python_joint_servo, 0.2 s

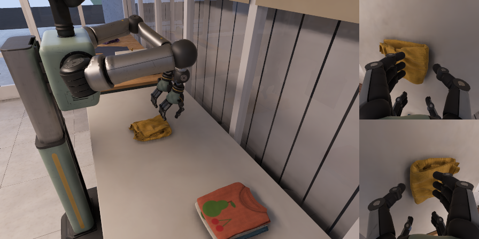R joints 104 19 -116 99 -66 25 -11, 456 -72 112, -26 5 -96, -96 0 26, 59, tips 0 -39 145, 23 37 146, 0 38 147, -23 37 146. L joints 101 19 -113 97 -70 23 -12, 457 63 113, -26 -5 -96, 96 -1 -26, 59, tips 0 39 145, 23 -38 147, 0 -38 146, -23 -38 146. Torso joints 740. Base. Camera 81 -1010 754, 35 76 -55, 91 -41 1
right.servo_j([1.809, 0.337, -2.032, 1.727, -1.160, 0.431, -0.190])
right.gripper.move(0.059)
right.move_thumb(0.000, -0.039, 0.145)
right.move_index(0.023, 0.037, 0.146)
right.move_middle(0.000, 0.038, 0.147)
right.move_ring(-0.023, 0.037, 0.146)
left.servo_j([1.763, 0.325, -1.964, 1.697, -1.230, 0.407, -0.217])
left.gripper.move(0.059)
left.move_thumb(0.000, 0.039, 0.145)
left.move_index(0.023, -0.038, 0.147)
left.move_middle(0.000, -0.038, 0.146)
left.move_ring(-0.023, -0.038, 0.146)
torso.move(0.740)
base.move(0.000, 0.000, 0.000)

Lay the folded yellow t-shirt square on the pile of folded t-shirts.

right.servo_j([1.807, 0.330, -2.034, 1.711, -1.160, 0.433, -0.199])
right.gripper.move(0.060)
right.move_thumb(0.000, -0.040, 0.145)
left.servo_j([1.760, 0.316, -1.968, 1.675, -1.230, 0.413, -0.230])
left.gripper.move(0.060)
left.move_thumb(0.000, 0.040, 0.146)
left.move_index(0.023, -0.037, 0.147)
left.move_middle(0.000, -0.037, 0.146)
